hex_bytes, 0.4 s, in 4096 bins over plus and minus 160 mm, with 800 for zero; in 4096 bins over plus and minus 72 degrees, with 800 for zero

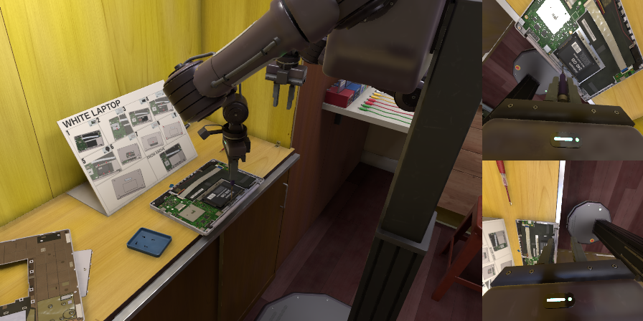R 149 454 1049, 0 100 1, 92 0 -38, 32. L 6 621 904, 0 100 0, -20 0 98, 15. Base. Camera 1501, 3 54 84, 100 -5 0

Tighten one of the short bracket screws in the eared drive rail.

800800800800800800B5B7F880880D7FA80531CFFF800800800
